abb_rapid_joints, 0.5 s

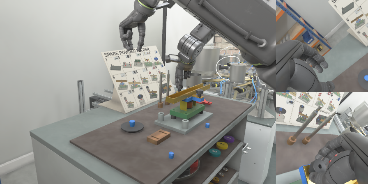R joints 128 13 -135 108 87 -76 134, 517 -119 146, 4 -5 -100, 65 -76 6, 21, tips 15 22 104, 20 56 106, 5 56 105, -9 35 47, -18 35 43. L joints 135 40 -114 105 91 -70 64, 534 139 320, 0 0 -100, -100 0 0, 25, tips 13 -21 105, 20 -58 105, 5 -58 105, -8 -34 56, -18 -33 50. Torso joints 718. Base. Camera 29 688 397, 64 -71 -29, -75 -67 0
T_ROB_R: MoveAbsJ [127.6,12.8,-134.9,107.8,86.6,-76.1,134.3], vmax, fine, tool0;
T_ROB_R: g_MoveTo 21.2;
T_ROB_R: Set_thumb [14.6,22.3,104.4];
T_ROB_R: Set_index [20.2,55.8,105.7];
T_ROB_R: Set_middle [5.2,56.4,105.1];
T_ROB_R: Set_ring [-8.6,35.2,46.8];
T_ROB_R: Set_little [-18.2,35.1,42.9];
T_ROB_L: MoveAbsJ [134.9,39.5,-113.8,105.0,91.2,-70.4,64.1], vmax, fine, tool0;
T_ROB_L: g_MoveTo 24.8;
T_ROB_L: Set_thumb [12.9,-20.6,104.6];
T_ROB_L: Set_index [19.7,-57.9,104.9];
T_ROB_L: Set_middle [5.4,-58.0,105.3];
T_ROB_L: Set_ring [-8.0,-34.0,55.9];
T_ROB_L: Set_little [-17.7,-33.1,50.4];
Set_torso [717.9];
Set_base [0.0,0.0,0.0];

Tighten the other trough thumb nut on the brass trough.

T_ROB_R: MoveAbsJ [130.0,27.3,-135.4,119.6,65.9,-59.2,109.7], vmax, fine, tool0;
T_ROB_R: g_MoveTo 32.5;
T_ROB_R: Set_thumb [13.7,16.9,104.4];
T_ROB_R: Set_index [20.3,62.1,105.8];
T_ROB_R: Set_middle [5.2,61.8,105.3];
T_ROB_R: Set_ring [-8.5,32.6,49.2];
T_ROB_R: Set_little [-18.2,33.1,44.9];
T_ROB_L: MoveAbsJ [134.9,39.3,-113.7,104.9,91.3,-70.5,64.1], vmax, fine, tool0;
T_ROB_L: g_MoveTo 25.1;
T_ROB_L: Set_thumb [13.1,-19.7,104.5];
T_ROB_L: Set_index [20.2,-57.6,105.4];
T_ROB_L: Set_middle [5.4,-57.7,105.3];
T_ROB_L: Set_ring [-8.0,-34.0,56.0];
T_ROB_L: Set_little [-17.6,-33.1,50.5];
Set_torso [717.1];
